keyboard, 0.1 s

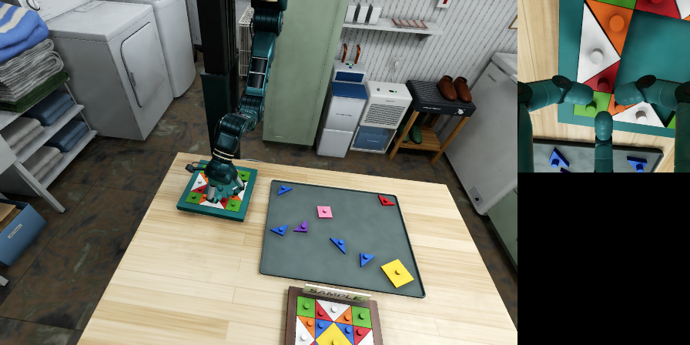R -94 673 528, -1 100 -1, 51 1 86, 24, tips 0 -20 137, 17 10 136, -18 10 136. Base. Camera 732, 3 73 69, 100 -4 0

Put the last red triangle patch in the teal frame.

> d2 r3 w2 e4
